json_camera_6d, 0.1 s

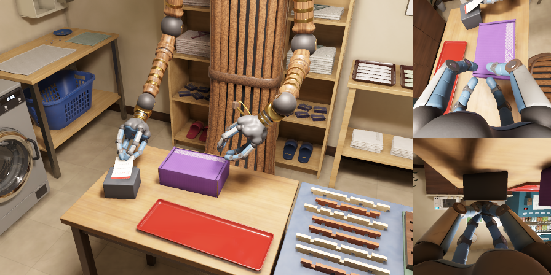R -328 81 1579, -22 83 -51, 61 -29 -74, 3, tips 0 -12 178, 10 0 179, -1 11 178, -11 -1 179. L 73 49 1478, -72 60 36, -32 -74 59, 36, tips 0 28 179, 28 0 179, 0 -28 179, -28 0 179. Base. Camera 1026, 0 -84 -54
{"right": {"position": [-0.328, 0.081, 1.579], "rotation": [0.761, 0.470, 0.447, 0.611, -0.291, -0.736], "gripper": 0.003, "thumb": [0.000, -0.012, 0.178], "index": [0.010, 0.000, 0.179], "middle": [-0.001, 0.011, 0.178], "ring": [-0.011, -0.001, 0.179]}, "left": {"position": [0.073, 0.049, 1.478], "rotation": [-0.623, -0.310, -0.718, -0.315, -0.741, 0.593], "gripper": 0.036, "thumb": [0.000, 0.028, 0.179], "index": [0.028, 0.000, 0.179], "middle": [0.000, -0.028, 0.179], "ring": [-0.028, 0.000, 0.179]}, "base": [0.000, 0.000, 0.000]}

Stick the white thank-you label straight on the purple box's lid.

{"right": {"position": [-0.327, 0.052, 1.561], "rotation": [0.761, 0.471, 0.446, 0.612, -0.294, -0.734], "gripper": 0.000, "thumb": [0.000, -0.001, 0.171], "index": [-0.008, 0.000, 0.167], "middle": [0.000, -0.006, 0.167], "ring": [0.008, 0.000, 0.167]}, "left": {"position": [0.073, 0.048, 1.479], "rotation": [-0.623, -0.310, -0.718, -0.316, -0.740, 0.594], "gripper": 0.036, "thumb": [0.000, 0.027, 0.179], "index": [0.028, 0.000, 0.179], "middle": [0.000, -0.028, 0.179], "ring": [-0.028, 0.000, 0.179]}, "base": [0.000, 0.000, 0.000]}
